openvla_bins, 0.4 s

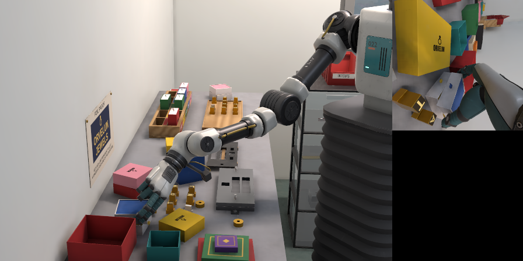R -150 212 1428, -72 66 23, 1 34 -94, 96, tips 15 -12 123, 24 105 124, 6 106 125, -10 40 66, -22 39 60. Base. Camera 738, 0 -94 -34

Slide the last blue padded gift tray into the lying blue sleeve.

128 128 128 128 128 128 222 128 137 129 128 121 129 128 118 128 128 128 128 128 128 128 128 128 128
